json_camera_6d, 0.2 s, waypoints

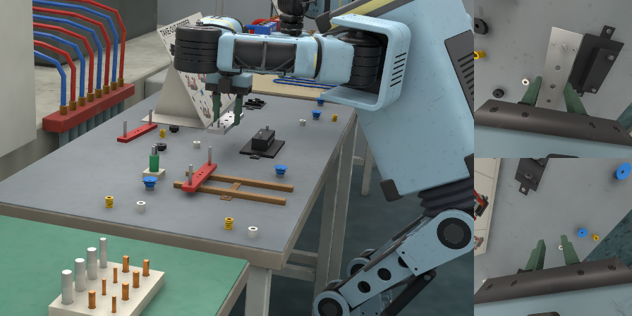R 150 -250 2129, -6 95 32, 89 -9 44, 31. L -26 -100 1840, -7 94 32, 96 15 -24, 44. Base. Camera 581, 6 -94 -32
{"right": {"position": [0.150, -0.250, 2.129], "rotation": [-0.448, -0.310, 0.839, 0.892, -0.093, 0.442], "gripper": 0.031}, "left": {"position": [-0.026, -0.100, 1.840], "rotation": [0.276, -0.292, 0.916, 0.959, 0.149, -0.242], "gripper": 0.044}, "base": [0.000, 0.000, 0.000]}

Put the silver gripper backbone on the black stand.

{"right": {"position": [0.150, -0.250, 2.128], "rotation": [-0.447, -0.310, 0.839, 0.892, -0.093, 0.442], "gripper": 0.031}, "left": {"position": [-0.012, -0.104, 1.847], "rotation": [0.278, -0.295, 0.914, 0.959, 0.146, -0.245], "gripper": 0.030}, "base": [0.000, 0.000, 0.000]}
